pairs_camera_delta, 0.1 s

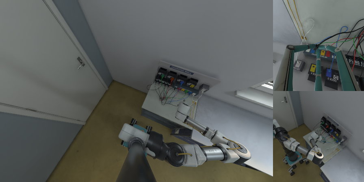R 519 141 1019, 44 -1 90, -62 -72 30, 4, tips 0 -17 197, 3 2 199, -4 2 200. Base. Camera 1937, -1 -42 -91

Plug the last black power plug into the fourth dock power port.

position x=+8 y=-27 z=-2 rotation rx=+0.9 ry=-5.2 rz=-10.8 grip=+51 thumb thumb_x=+0 thumb_y=+30 thumb_z=-12 index index_x=-42 index_y=-25 index_z=-28 middle middle_x=+42 middle_y=-24 middle_z=-29 | base forward=+0 left=+0 turn_left=+0.0
